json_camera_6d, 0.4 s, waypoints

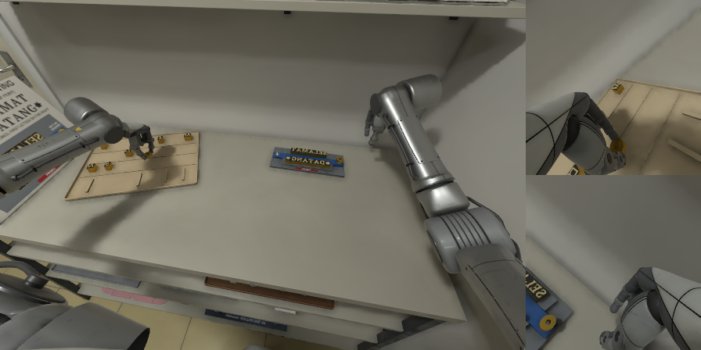R 362 -130 758, 0 70 71, 6 -71 70, 18, tips 15 27 134, 17 75 135, 7 47 80, -11 43 71. L -412 -80 795, -1 71 71, -27 68 -68, 9, tips 16 -32 134, 18 -67 135, 7 -48 71, -11 -45 63. Base. Head 18 45. Camera 1372, 0 -70 -71
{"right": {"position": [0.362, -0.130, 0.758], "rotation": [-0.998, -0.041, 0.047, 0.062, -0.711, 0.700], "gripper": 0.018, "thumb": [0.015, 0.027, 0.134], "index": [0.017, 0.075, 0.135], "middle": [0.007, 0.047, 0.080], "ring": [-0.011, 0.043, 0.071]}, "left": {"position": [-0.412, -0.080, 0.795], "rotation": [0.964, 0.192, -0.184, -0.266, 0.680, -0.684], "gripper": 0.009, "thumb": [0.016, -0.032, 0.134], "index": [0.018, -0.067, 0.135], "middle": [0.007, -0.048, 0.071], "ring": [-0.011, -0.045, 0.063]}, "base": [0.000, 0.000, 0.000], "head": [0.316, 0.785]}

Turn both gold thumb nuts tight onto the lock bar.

{"right": {"position": [0.291, -0.090, 0.779], "rotation": [-0.999, -0.025, 0.024, 0.035, -0.706, 0.707], "gripper": 0.018, "thumb": [0.015, 0.026, 0.134], "index": [0.016, 0.074, 0.135], "middle": [0.006, 0.048, 0.080], "ring": [-0.011, 0.044, 0.071]}, "left": {"position": [-0.286, -0.089, 0.800], "rotation": [0.994, 0.078, -0.079, -0.111, 0.703, -0.702], "gripper": 0.000, "thumb": [0.018, -0.050, 0.129], "index": [0.020, -0.050, 0.129], "middle": [0.007, -0.049, 0.068], "ring": [-0.011, -0.046, 0.060]}, "base": [0.000, 0.000, 0.000], "head": [0.316, 0.785]}
